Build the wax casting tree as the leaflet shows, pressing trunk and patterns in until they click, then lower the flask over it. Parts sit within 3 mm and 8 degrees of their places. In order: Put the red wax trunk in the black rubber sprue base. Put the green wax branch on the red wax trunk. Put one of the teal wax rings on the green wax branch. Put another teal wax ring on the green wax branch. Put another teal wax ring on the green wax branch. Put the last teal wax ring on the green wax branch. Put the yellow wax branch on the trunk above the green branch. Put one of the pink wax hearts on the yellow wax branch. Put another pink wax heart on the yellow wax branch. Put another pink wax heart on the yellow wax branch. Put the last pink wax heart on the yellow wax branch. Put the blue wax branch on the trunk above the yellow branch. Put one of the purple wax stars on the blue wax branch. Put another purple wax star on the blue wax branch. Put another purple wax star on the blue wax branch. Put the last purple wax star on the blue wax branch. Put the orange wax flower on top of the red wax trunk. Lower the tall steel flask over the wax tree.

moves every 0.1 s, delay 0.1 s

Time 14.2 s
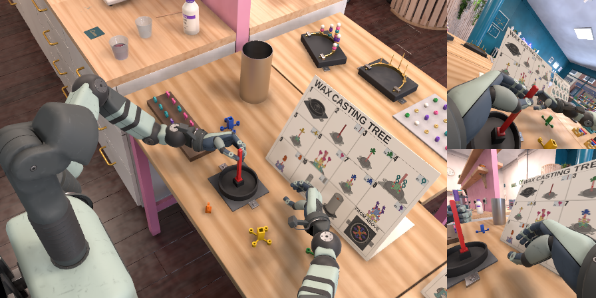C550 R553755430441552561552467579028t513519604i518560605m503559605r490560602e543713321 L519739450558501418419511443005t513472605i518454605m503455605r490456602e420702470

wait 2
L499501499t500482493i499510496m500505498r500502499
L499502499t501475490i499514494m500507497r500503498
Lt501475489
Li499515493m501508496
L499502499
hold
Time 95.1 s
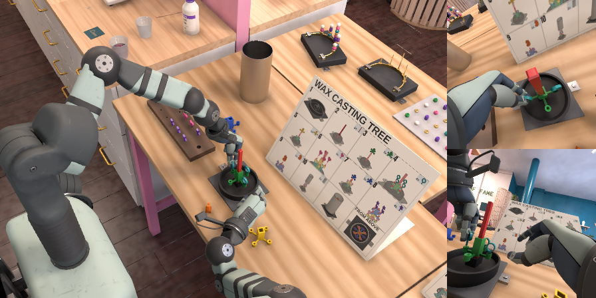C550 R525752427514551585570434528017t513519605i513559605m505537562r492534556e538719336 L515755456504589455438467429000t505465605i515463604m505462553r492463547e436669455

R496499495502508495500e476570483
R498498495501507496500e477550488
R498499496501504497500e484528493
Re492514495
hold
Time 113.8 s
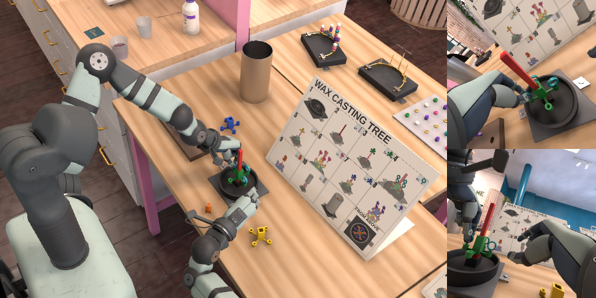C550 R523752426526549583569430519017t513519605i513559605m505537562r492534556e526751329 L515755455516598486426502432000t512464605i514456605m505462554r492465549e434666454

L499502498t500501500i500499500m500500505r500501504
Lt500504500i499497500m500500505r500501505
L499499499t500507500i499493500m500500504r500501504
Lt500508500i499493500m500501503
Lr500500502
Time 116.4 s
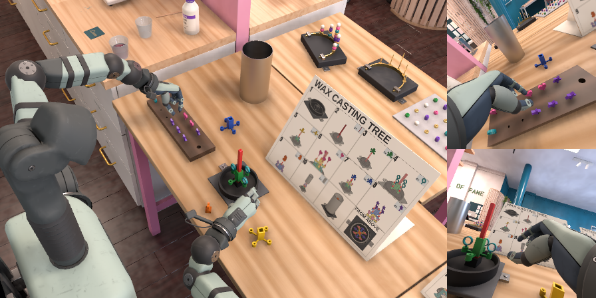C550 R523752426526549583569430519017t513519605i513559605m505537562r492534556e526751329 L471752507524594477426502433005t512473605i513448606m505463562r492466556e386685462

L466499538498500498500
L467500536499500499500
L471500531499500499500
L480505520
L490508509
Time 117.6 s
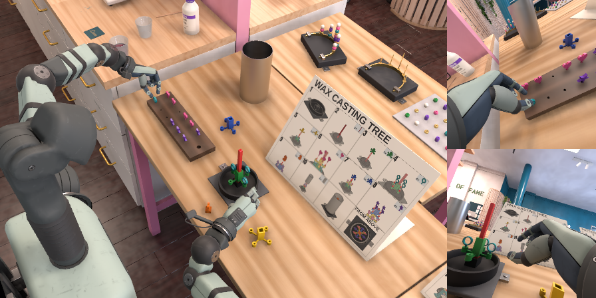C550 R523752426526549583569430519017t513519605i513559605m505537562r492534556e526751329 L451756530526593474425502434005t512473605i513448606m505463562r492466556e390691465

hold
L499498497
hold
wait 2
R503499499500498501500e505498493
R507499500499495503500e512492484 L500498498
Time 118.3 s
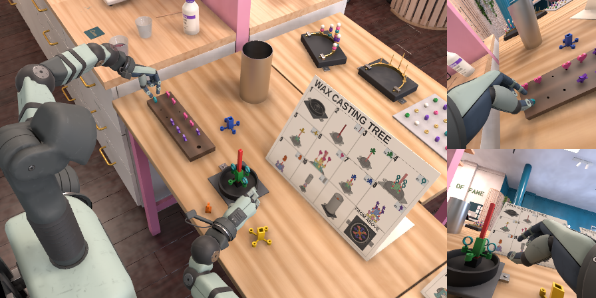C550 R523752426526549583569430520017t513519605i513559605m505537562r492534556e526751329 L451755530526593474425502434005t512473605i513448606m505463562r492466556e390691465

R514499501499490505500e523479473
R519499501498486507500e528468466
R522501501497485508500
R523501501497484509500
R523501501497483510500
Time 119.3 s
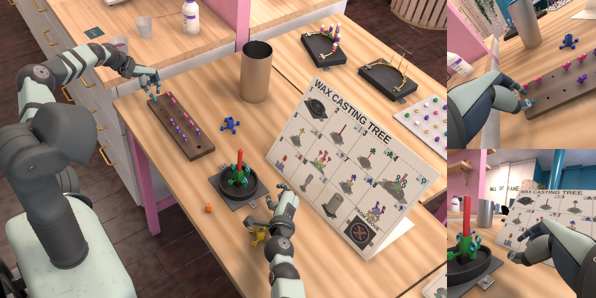C550 R542754429468556577565454560017t513519605i513559605m505537562r492534556e542727308 L451755530526593474425502434005t512473605i513448606m505463562r492466556e390691465

R522501503497484509500 L499505498500501499500
R520500503497485508500 L499511499500502500500
R515500502498488506500 L499513500500501500500
R509500501499493504500 L499511499
R504499499500497502500 L498506497
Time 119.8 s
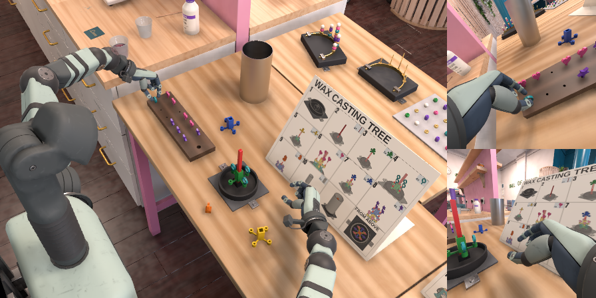C550 R552755431443553563553466577017t513519605i513559605m505537562r492534556e542723316 L451760531526593473424502435005t512473605i513448606m505463562r492466556e391693466

L499501497
R499499498500500500500
Lt501497500i500502500
Lt500493500i500506500
hold
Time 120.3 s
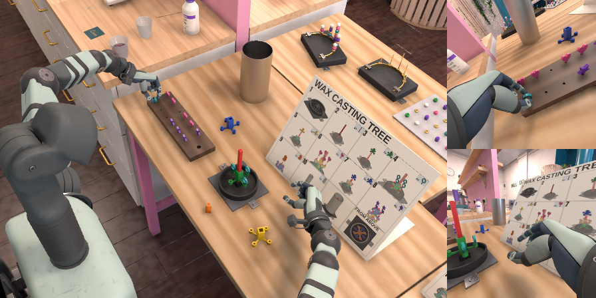C550 R553755431441552562552467578017t513519605i513559605m505537562r492534556e542722317 L451762530526593473424503435004t512472605i513449606m505463562r492466556e391694466

L499498498t500494500i501506500
L499497498i501505499
L500490497t501494498i501507498m500500499r500500499
L503484494t501491497i501509497m500500497r500500497
L512482483
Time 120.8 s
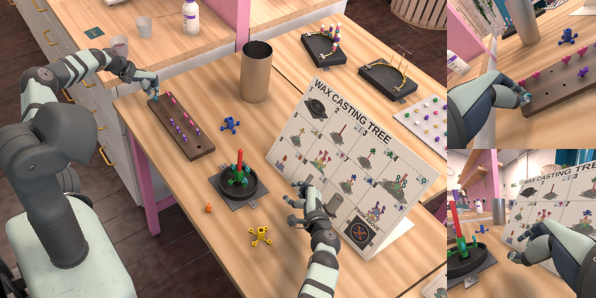C550 R553755431441552562552467578017t513519605i513559605m505537562r492534556e542722317 L451759530526593473424503435000t513465605i514456605m506463561r492466555e391694466

L521483472m500500497r500500498e489492494
L529485463501500499500m500500497r500500498
L533488458r500500498
L533491456m500500497r500500498
L532493455500500499500r500500498
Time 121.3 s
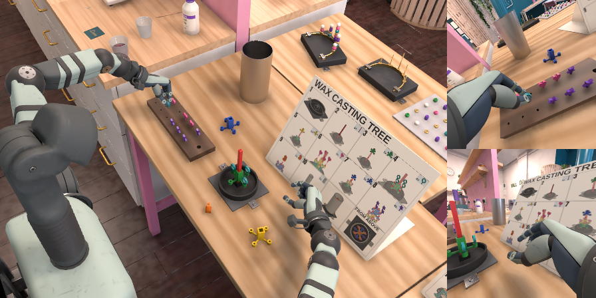C550 R553755431441552562552467578017t513519605i513559605m505537562r492534556e542723317 L465752514527593474424504435000t512465604i514457605m506463557r492466551e384690463

L531495453500499499500m500500498
L530497452501499499500r500499498
L529498452
L528499452500500499500
L528498452500500498500r500499499e518489503
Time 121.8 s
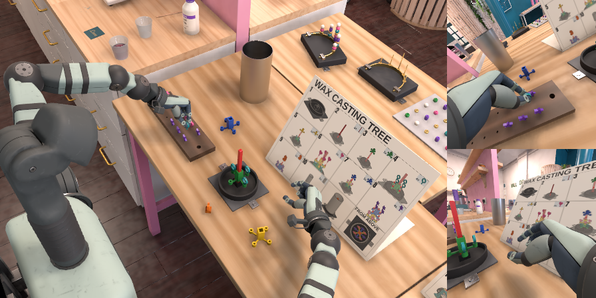C550 R553755431441552562552467578017t513519605i513559605m505537562r492534556e542723317 L481751489528593475425505434000t512465604i514457605m506463555r492465549e385686462

L528499453e524487504
L529499453501499499500
L530498453501499499500
L530498453
L530497454500500499500
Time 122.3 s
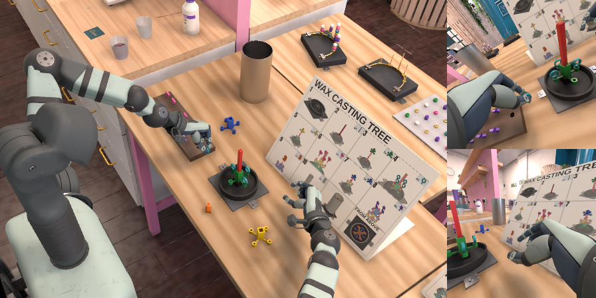C550 R553755431441552562552467578017t513519605i513559605m505537562r492534556e542722317 L497751464530592477426507433000t512465604i514457605m506463554r492464548e399677463

L530497455500500498500
L527498460
L519502472
L511506486
L505505496
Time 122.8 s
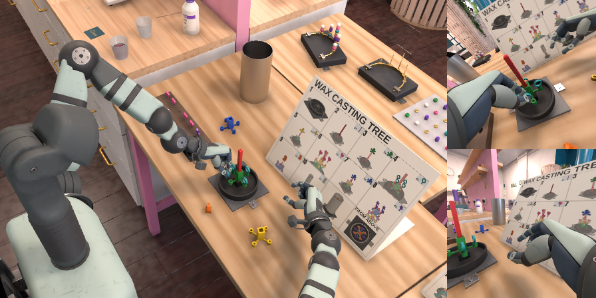C550 R553755431441552562552467578017t513519605i513559605m505537562r492534556e542722317 L511751444532592477426508433000t512465604i514457605m506463554r492464548e423667457

hold
hold
hold
L499499499
hold
hold
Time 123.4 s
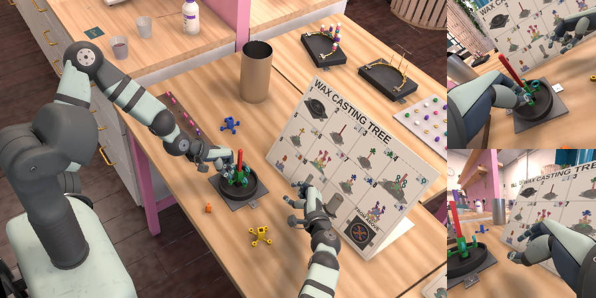C550 R553755431441552562552467578017t513519605i513559605m505537562r492534556e542722317 L512752444532592476426508433000t512465604i514457605m506463554r492464548e426667457

hold
hold
R499499498 L499500500
R500499498 L499500501501499500500
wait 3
L500500499500500497500
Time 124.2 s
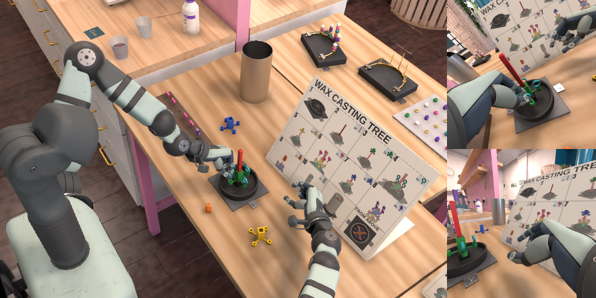C550 R553755430441552562552467578017t513519605i513559605m505537562r492534556e542722317 L512753445532592478427509432000t512465604i514457605m506463554r492464548e426667457

L500501500500499495500
L500504501501499494500
L500505501501499495500
L500506500500499497500
L499507499
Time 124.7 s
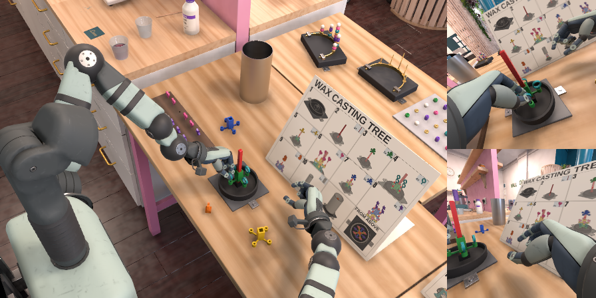C550 R553755431441552562552467578017t513519605i513559605m505537562r492534556e542722317 L512754445540589479429515431000t512465604i514457605m506463554r492464548e425671460

L499504499
hold
hold
hold
L500500499
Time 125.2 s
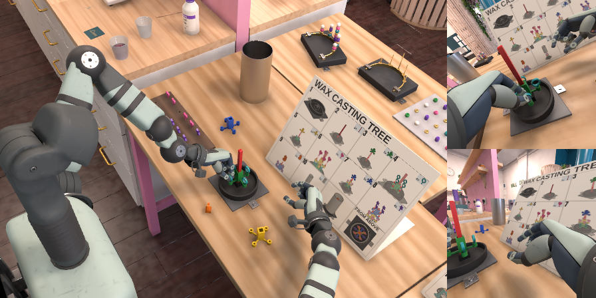C550 R553755430441552562552467578017t513519605i513559605m505537562r492534556e542722317 L512756445540589478429515431000t512465604i514457605m506463554r492464548e426672460

hold
hold
L499499499
hold
L499499499501500499500
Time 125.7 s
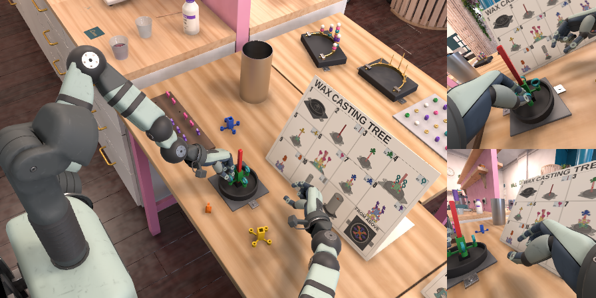C550 R553755430441552562552467578017t513519605i513559605m505537562r492534556e542722317 L513756445540589478429515431000t512465604i514456606m506463554r492464548e426673460

L499500499502500497500t501494498i501506498m500500502r500501502
L498500499503500496500t500498499i500502499m500500505r500501504
L498500499502500497500t500502500i500498500m500500505r500501505
L499500499501500498500t500505500i499495500m500500505r500501505
L500499499t500508500i499493500
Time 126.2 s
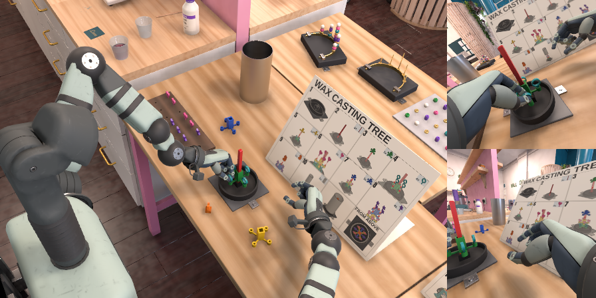C550 R553755430441552562552467578017t513519605i513559605m505537562r492534556e542722317 L512756445544588481430521432000t512466604i514455606m506463559r492466552e425674461

L500495499r500500502
L500491499m500500501
L499489499e496497499
L498489499
L498493499502501501500
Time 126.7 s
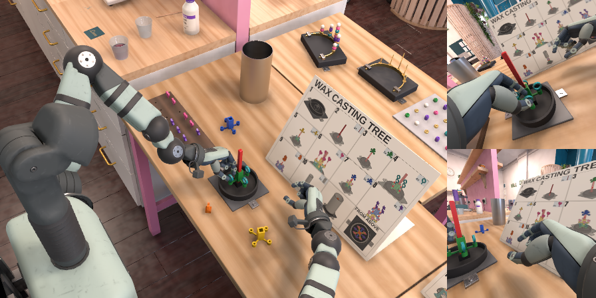C550 R553755430441552562552467578017t513519605i513559605m505537562r492534556e542722317 L512753445545587481430521432005t512473604i513449606m506463562r492466555e423673461

L499497498505501503500
L499498496509502506500
L498497495512503507500
L498496495514503508500
L498496496515503508500
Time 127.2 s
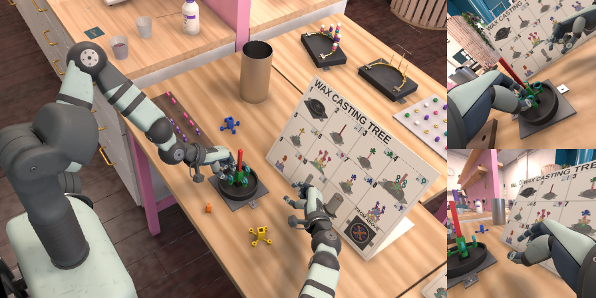C550 R553755430441552562552467578017t513519605i513559605m505537562r492534556e542722317 L511752444536593493426525438005t512473604i513449606m506463562r492466555e428667457

L497497496515503508500
L497497496514503508500
L498498497510502506500
L499499498506501504500
hold
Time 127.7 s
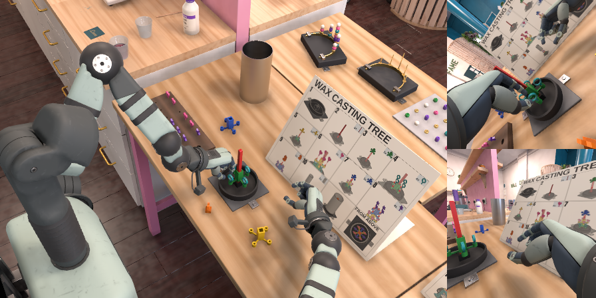C550 R553755430441552562552467578017t513519605i513559605m505537562r492534556e542722317 L510751443524596514420528447005t512473604i513449606m506463562r492466555e440658445

L499499500501500500500
L498499500501500500500
hold
hold
hold
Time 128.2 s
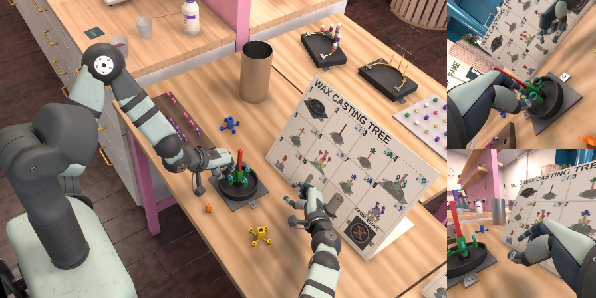C550 R553755430441552562552467578017t513519605i513559605m505537562r492534556e542722317 L510751444523596516419528448005t512473604i513449606m506463562r492466555e441657443

L500502498
L500504497
L499505498500500501500
L499505499
L499504499
hold
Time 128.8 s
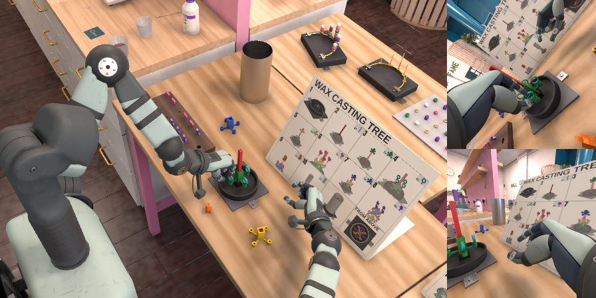C550 R553755430441552562552467578017t513519605i513559605m505537562r492534556e542722317 L510753443522596516419527448005t512473604i513449606m506463562r492466555e443658443

hold
Li500499500
hold
L499500500
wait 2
L499502500
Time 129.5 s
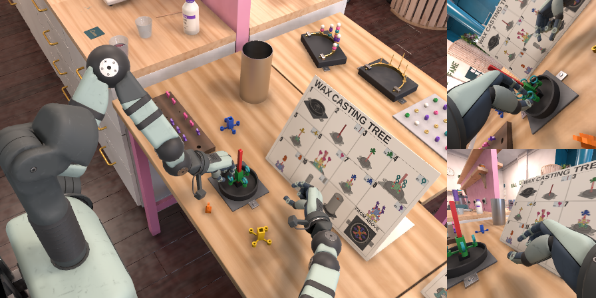C550 R553755430441552562552467578017t513519605i513559605m505537562r492534556e542722317 L510753443522596516419527448005t512473604i513448605m506463562r492466555e444659443

L499504500
L499507500
L499509500
L499511500
L499513500
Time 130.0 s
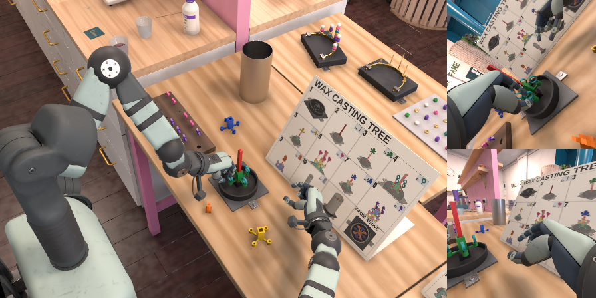C550 R553755430441552562552466578017t513519605i513559605m505537562r492534556e542722317 L510754443523596516419529448005t512473604i513448605m506463562r492466555e445660443

hold
L497510501
L497504502
L497498502
L497493502
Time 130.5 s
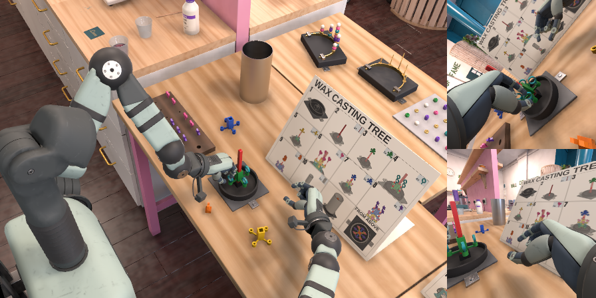C550 R553755430441552562552466578017t513519605i513559605m505537562r492534556e542723317 L511754443524596516419529449005t512473604i513448605m506463562r492466555e445660443

L497489500
L498490498
L499495498
hold
hold
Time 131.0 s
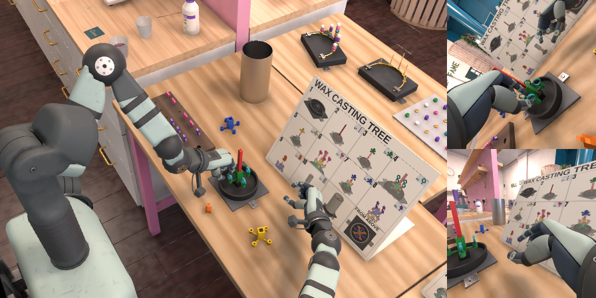C550 R553755430441552562552466578017t513519605i513559605m505537562r492534556e542722317 L510751443522596516419527448006t512473604i513448605m506463562r492466555e442657442

hold
hold
hold
R494500500499501501500t500504500i500496500
R487502502497503503500t500504499
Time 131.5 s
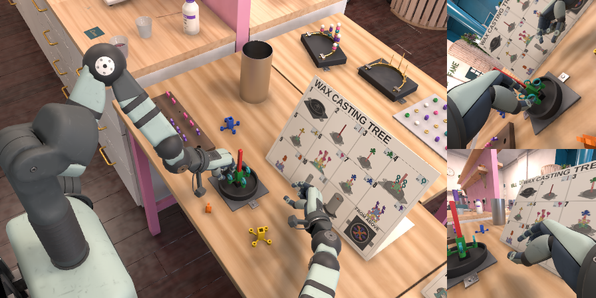C550 R553755430441552562552467578017t513519605i513559605m505537562r492534556e542722317 L510751443522596516419527448006t512473604i513448605m506463562r492466555e442657442

R478503504495506506500t500508498i501493498m500500498r500500498e499506495
R470504506494509508500t499500500i500499500m500500501r499500500e499508497
R465506507493510510500t500502500i500497500m500499500r500500499
R464506508492510510500t500504499i500495499m500500498r500500498
R464506508492510510500t500499500i500501500m500500501r500500501
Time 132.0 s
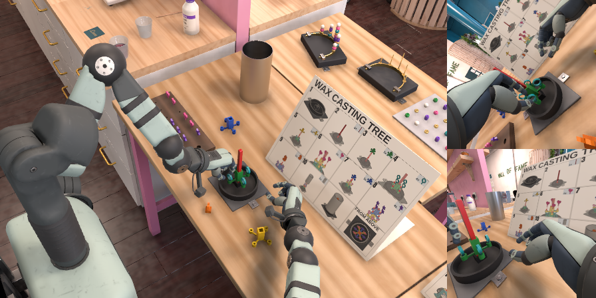C550 R539758434443551564567483573008t513524604i513553605m505536562r491534555e542724315 L510751443522596516419527448006t512473604i513448605m506463562r492466555e442657442

R466506508493510509500t500498501
R475504506495507507500
R484502503496504504500
R492501501498502502500
hold
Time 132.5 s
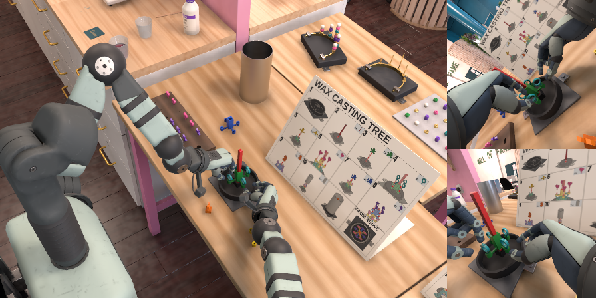C550 R526760437445550566577500564010t513523605i513555605m505536563r491534556e541726319 L510751443522596516419527448006t512473604i513448605m506463562r492466555e442657442

hold
R499499499500500500500
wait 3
R497501502
R495503505
R493505507
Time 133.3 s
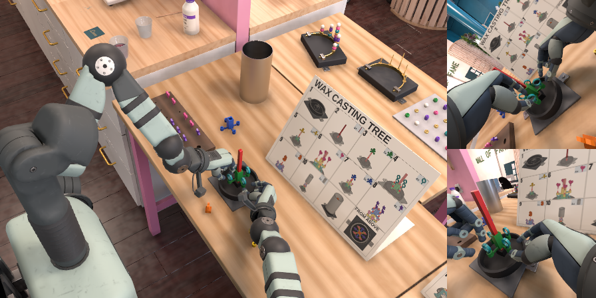C550 R525760438445550567577500564010t513523605i513555605m505536563r491534556e541726320 L510751443522596516419527448006t512473604i513448605m506463562r492466555e442657442

R492505507
R493505506
R494504505
R496502503501501500500
hold
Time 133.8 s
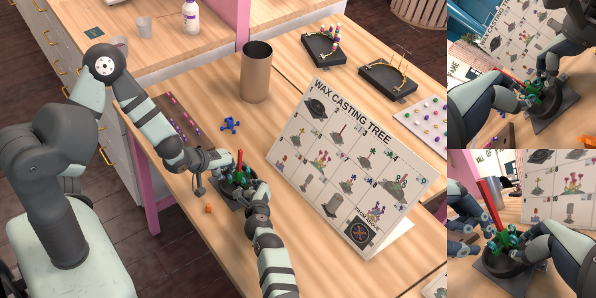C550 R522763442445550567577500564010t513523605i513555605m505536563r491534556e539727324 L510751443522596516419527448006t512473604i513448605m506463562r492466555e442657442

R499500499500500500500
Rt500503500
Rt500506500i500496500
Rt500506500
Rt500505500i500496500
Rt500505500i500496500
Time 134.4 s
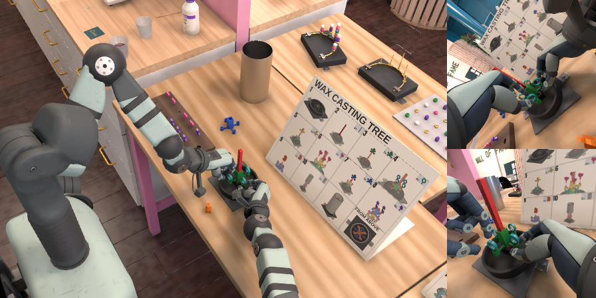C550 R522764442445550567578500563004t513528605i513553605m505536563r491534556e539728324 L510751443522596516419527448006t512473604i513448605m506463562r492466555e442657442

Ri500496500
Rt500504499i500497499m500500499r500500499
Rt501508497i501493497m500500498r500500498
Rt501510496i501491497m500500497r500500497
R501499500
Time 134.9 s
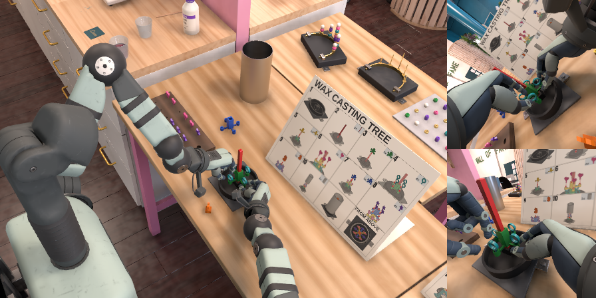C550 R522764442445550567577500563000t513531605i513551605m506537562r491534555e539728324 L510751443522596516419527448006t512473604i513448605m506463562r492466555e442657442

R502499500t501510497i502490497m500500497r500500498
R501499500r500500498
Rm500500497r500500498
hold
Rm500500497r500501498
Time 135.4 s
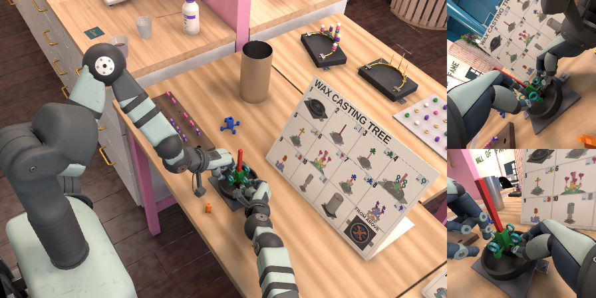C550 R522764442445550567577500563000t513532604i514550605m506537558r491534551e539728325 L510751443522596516419527448006t512473604i513448605m506463562r492466555e442657442

Rt501507498i501493498r500501498
Rt501504499i500496499
hold
Rm500500501r500500501
hold
L499499500498499498500
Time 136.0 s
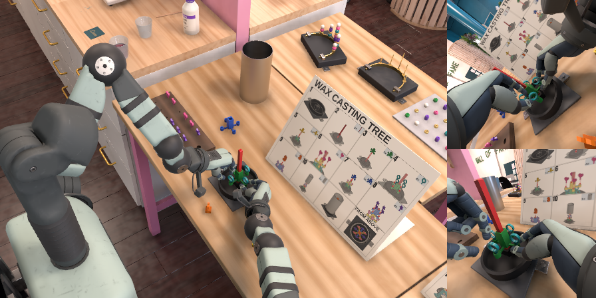C550 R523764442445550567578500563000t513531605i513551606m506537555r491535549e539728325 L510751443522596516419527448006t512473604i513448605m506463562r492466555e442657442

L500500500496498496500
L500501501494496494500
L500501502491494492500e493511514
L500501502489492490500
L501501502489492490500
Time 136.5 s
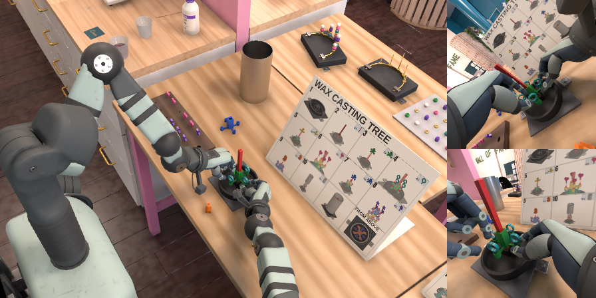C550 R523764442445550567577500563000t513531605i513551606m506537556r491535550e539728325 L511751444528595510423529443006t512473604i513448605m506463562r492466555e439659446

L501501501489492490500
L501502501489492490500
L500502501490493490500
L500502501491494491500
L500507500494496495500
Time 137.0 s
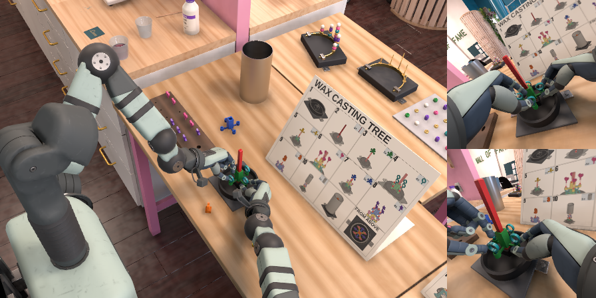C550 R523764442445550567578500563000t513531605i513551606m506537556r491535550e539728325 L512752445545589496438528426006t512473604i513448605m506463562r492466555e435665453

L501511500
L502508500498499503500
L501504500496500506500
L500501499495500507500e498499499
L500501499496500506500
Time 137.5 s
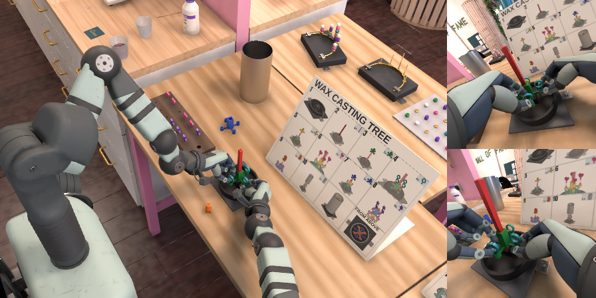C550 R523764442445550567577500563000t513531605i513551606m506537556r491535550e539728325 L513756445548587490443523421005t512473604i513448605m506463562r492466555e436668455

hold
hold
hold
Lt500496500i500503500
Lt500495500i500505500
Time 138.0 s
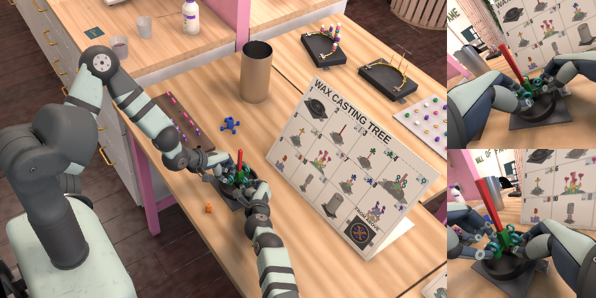C550 R522764442445550567577500563000t513531605i513551606m506537556r491535550e539728325 L512756445542589486442515420005t512473604i513449605m506463562r492466555e435668455

Lt500495500
Lt501495500i501505500
Lt500495500i500505500
Lt500495500i501505500
Lt500497499
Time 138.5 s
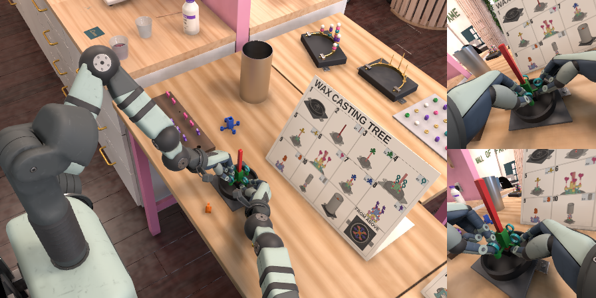C550 R522764442445550567578500563000t513531605i513551606m506537556r491535550e539728325 L513756445543589486442515420000t513466605i514455606m506463562r492466555e435668455

Lt501494497i502508497m500500497r500500498
Li501508497
Lt501493498i501509497r500500498
Lm500500497r500500498
Li501508497r500500498
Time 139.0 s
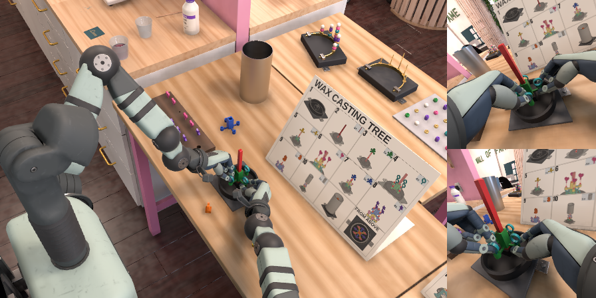C550 R522764442445550567577500563000t513531605i513550606m506537556r491535550e539728325 L513756445542589486442515420000t513465604i514456606m506463559r492466553e435668455

Lm500500497r500500498
Lm500500497r500500498
Lr500500498
L499498499t501491497i502510497m500499498r500500498
L500497499r500499498
L500496499m500499499
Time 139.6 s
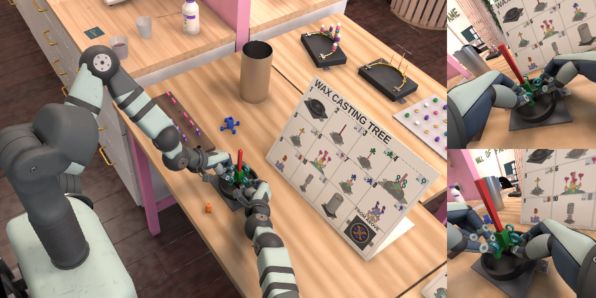C550 R522764442445550567577500563000t513531605i513550606m506537556r491535550e539728325 L513756445542589486442515420000t513464604i514456606m506462554r492466549e435668455

L499495499t501491497i501511496m500500499
L499495499r499499499
Rt499505498i500495498m500500501 L499495498
Rt499506498i501494498 L499495498
Rt499508498i501493498m500501500
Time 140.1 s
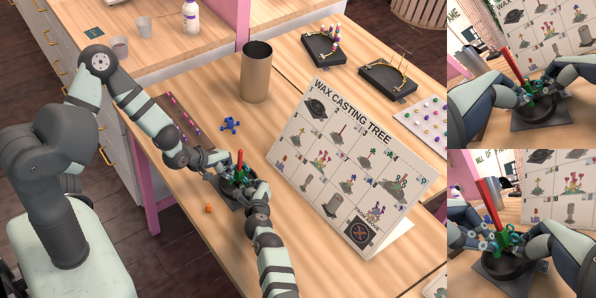C550 R522763442445550567577500563001t514530605i513550605m506537556r491535550e539728325 L513755445542589486442515420000t512465605i514456606m506462553r491464547e435667454

Rt499509497i501493498m500501498r500501499
Rt499510497i501492498r500501498
Rt500511496i501491497m500500498
Rt500509497i501492497m500500498r500500498 Li502510496
Rt500510497i501491497
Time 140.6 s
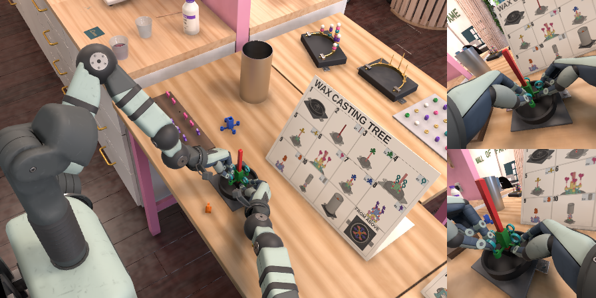C550 R522764442445550567578500563000t513531604i513549605m506538554r491536548e539728325 L512754445543589486442515420000t512465605i514457605m506462553r491464547e434667454

hold
L500499499t501490496
Rt500509497r500501500 L500498499
L500496499t502491497
L500495499t502491497
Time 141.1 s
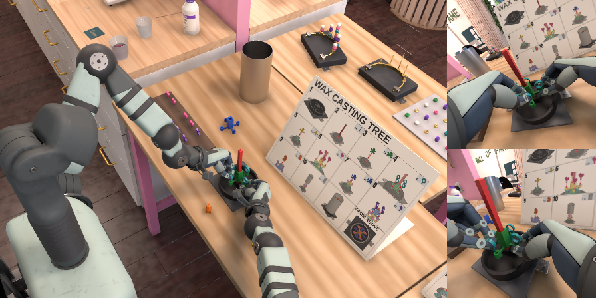C550 R522764442445550567577500563000t513532605i513550605m506538553r491536547e539728325 L513754445542589486442515420000t512464604i515457605m506462553r491464547e434667454

R499500498t500507497i502492497 L500496498
R499500497 Li501509497
Rt500506498i501493498 Lt502491497
Rt499505498i500495498m500500501r500499501 L499499499
Rt499507498i500494498
